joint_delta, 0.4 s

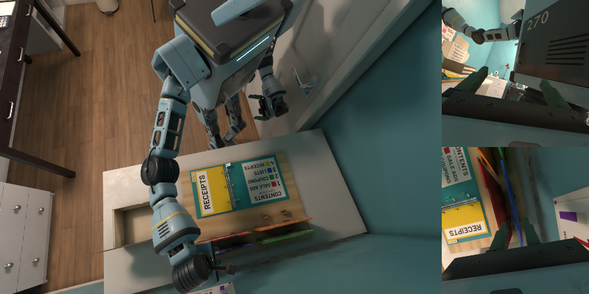R joints 66 55 -26 55 71 -98 -70, 518 -567 1013, 17 26 -95, 84 -54 0, 32. L joints 1 12 -24 90 -54 100 -91, 170 34 920, -41 -77 50, -84 53 13, 110. Torso joints 505. Base. Camera 445 -497 1795, -25 27 -93, 70 72 2

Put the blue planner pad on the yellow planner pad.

R464485498474491546472500 B500500500
